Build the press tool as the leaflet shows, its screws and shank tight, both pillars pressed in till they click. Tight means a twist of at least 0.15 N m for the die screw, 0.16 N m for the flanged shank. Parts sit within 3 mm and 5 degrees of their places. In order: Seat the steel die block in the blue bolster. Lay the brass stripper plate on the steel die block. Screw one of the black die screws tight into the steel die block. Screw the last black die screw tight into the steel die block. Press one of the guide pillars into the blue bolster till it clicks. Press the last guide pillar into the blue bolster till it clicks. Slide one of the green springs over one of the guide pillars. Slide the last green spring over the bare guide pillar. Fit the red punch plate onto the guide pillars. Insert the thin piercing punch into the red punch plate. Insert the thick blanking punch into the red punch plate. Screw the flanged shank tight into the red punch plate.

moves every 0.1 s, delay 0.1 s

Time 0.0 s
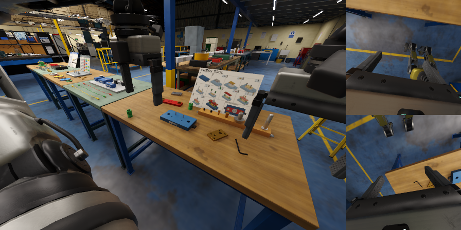C532 R550545281500600500425500566110e598505229 L481535316500600500575500434110e413494296 E542532

hold
B500500503
B500500509
B500500519
B500500529
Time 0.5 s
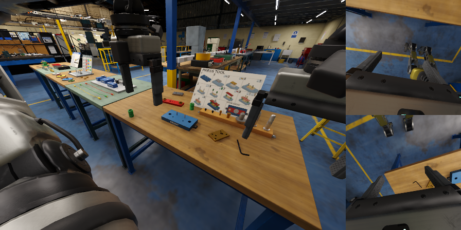C532 R550545281500600500425500566110e598505228 L481535316500600500575500434110e414494296 E542532

L499500500 B500500538
B500500546
R499500501 B500500554
L499500500 B500500561
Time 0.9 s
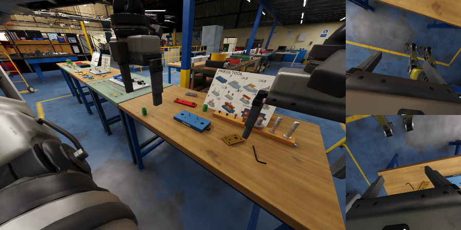C532 R550545281500600500425500566110e598505227 L481535316500600500575500434110e415494297 E542532

B500500567
B500500572
B500500577
B500500580
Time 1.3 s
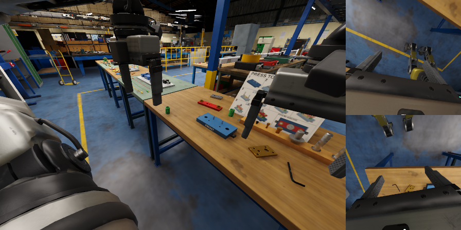C532 R550545281500600500425500566110e598505226 L481535316500600500575500434110e415494298 E542532

B500500582
B500500582
B500500582
B500500581
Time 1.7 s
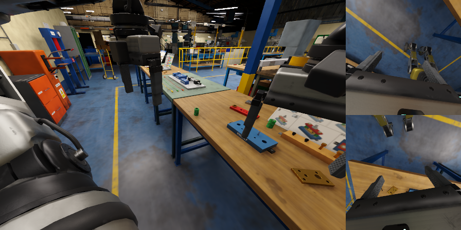C532 R550545281500600500425500566110e598505226 L481535316500600500575500434110e416494298 E542532

B500500578
B500500574
B500500569
B500500564
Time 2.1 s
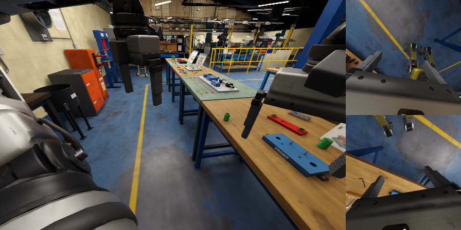C532 R550545281500600500425500566110e598505227 L481535316500600500575500434110e415494298 E542532

B500500557
B500500550
B500500542
B500500533
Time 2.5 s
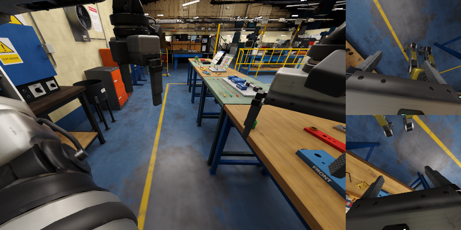C532 R550545281500600500425500566110e598505229 L481535316500600500575500434110e413494296 E542532

L501500500 B500500523
R501500499 B500500513
B501500505
L501500500 B508500501
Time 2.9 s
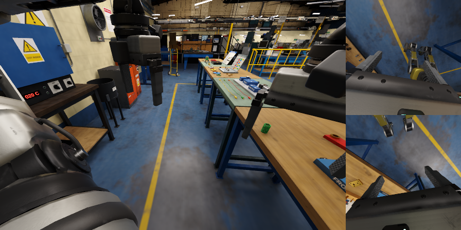C532 R550545281500600500425500566110e598505229 L481535316500600500575500434110e413494296 E542532

B518500500
B530500500
B541500500
B550500500
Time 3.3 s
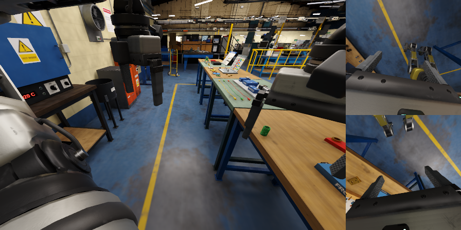C532 R550545281500600500425500566110e597505228 L481535316500600500575500434110e412494294 E542532

B557500500
B563500500
B566500500
B567500501
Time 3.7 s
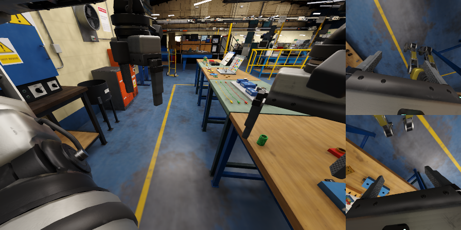C532 R550545281500600500425500566110e596505226 L481535316500600500575500434110e411494293 E542532

B566500501
B564500500
B559500500
B552500500
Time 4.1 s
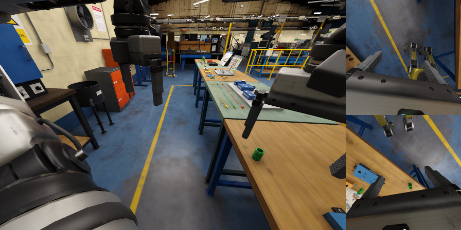C532 R550545281500600500425500566110e596505226 L481535316500600500575500434110e411494293 E542532

B543500500
B533500500
B522500500
B510500500
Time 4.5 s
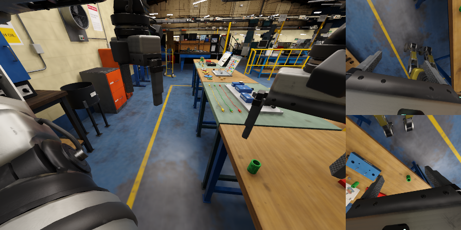C532 R550545281500600500425500566110e598505229 L481535316500600500575500434110e413494295 E542532

B503500497
B502500490
B505500480
B508500469
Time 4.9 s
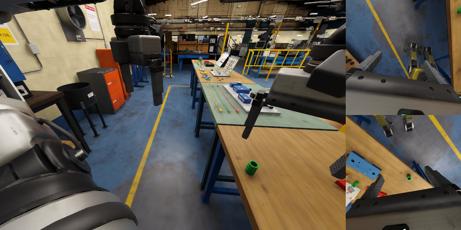C532 R550545281500600500425500566110e598505230 L481535316500600500575500434110e413494295 E542532

B510500459
R501500499 L501500500 B512499451
B514499444
B516499437
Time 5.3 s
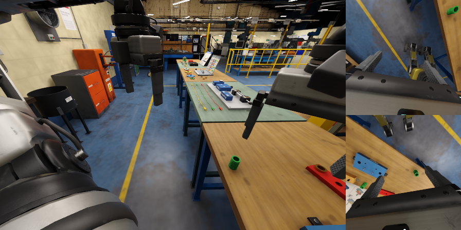C532 R551545281500600500425500566110e597505231 L482535316500600500575500434110e412494293 E542532

L501500500 B517499431
B518499426
B518499422
B519499419
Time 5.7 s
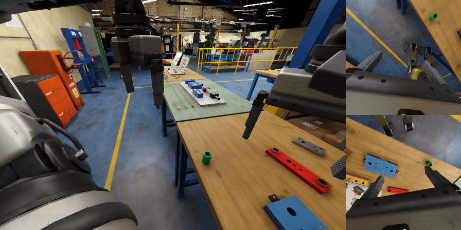C532 R551545281500600500425500566110e597505231 L482535316500600500575500434110e411494292 E542532

B520498418
B520498418
R501500500 L501500500 B519498419
B518499421
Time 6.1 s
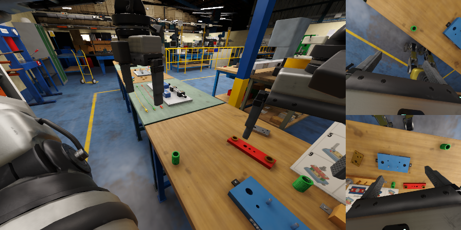C532 R551545281500600500425500566110e597505231 L482535316500600500575500434110e411494292 E542532

B518499425
B517499430
B516499436
B514499443
